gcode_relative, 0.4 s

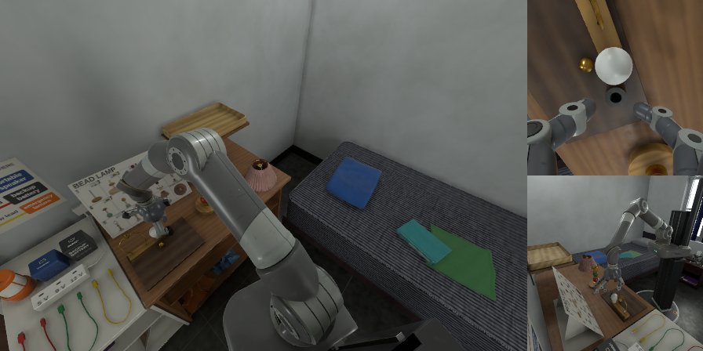R 603 334 858, -1 0 -100, 100 -4 -1, 45, tips 0 -35 176, 30 122 159, 0 33 178, -30 124 157. Base. Camera 12 122 1649, 62 -29 -73, -43 -90 0

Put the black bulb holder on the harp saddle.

G91 G1 X0.7 Y0.3 Z-33.3 A0.1 B-0.5 C0.0 S44.9
